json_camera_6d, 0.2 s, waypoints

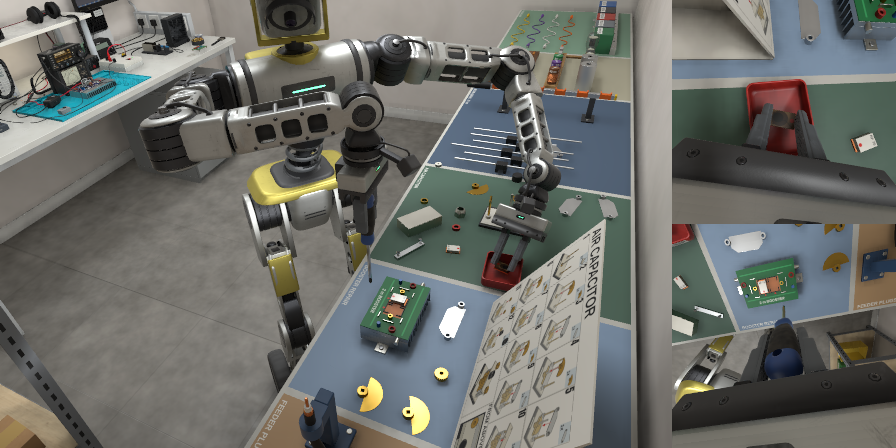R 53 -8 829, 8 79 60, -40 58 -71, 33. L 375 87 1060, -36 93 11, -75 -36 56, 29. Base. Camera 772, -7 -79 -60
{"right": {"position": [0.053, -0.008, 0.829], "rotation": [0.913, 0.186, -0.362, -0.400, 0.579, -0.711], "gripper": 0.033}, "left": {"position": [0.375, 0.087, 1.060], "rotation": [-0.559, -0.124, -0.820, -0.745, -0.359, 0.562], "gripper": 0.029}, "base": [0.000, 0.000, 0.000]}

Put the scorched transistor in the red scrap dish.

{"right": {"position": [0.053, -0.009, 0.829], "rotation": [0.913, 0.186, -0.362, -0.400, 0.579, -0.711], "gripper": 0.023}, "left": {"position": [0.374, 0.098, 1.066], "rotation": [-0.559, -0.123, -0.820, -0.746, -0.357, 0.563], "gripper": 0.000}, "base": [0.000, 0.000, 0.000]}
